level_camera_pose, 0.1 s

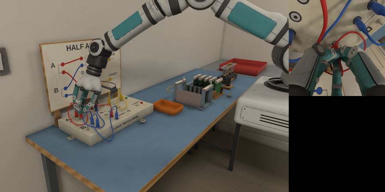R -244 360 797, -31 93 -19, -77 -36 -53, 4, tips 0 -4 140, 8 1 145, 7 10 147, -8 11 148, -9 1 145. Base. Camera 440, 0 35 94, 100 -1 0
R439590449469593481423464447004t500500500i500500500m500500500r500500500l500500500 B500500500

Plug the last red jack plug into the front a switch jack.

R439593449470593481423464447000t500506496i486500491m492488492r508492492l515499491
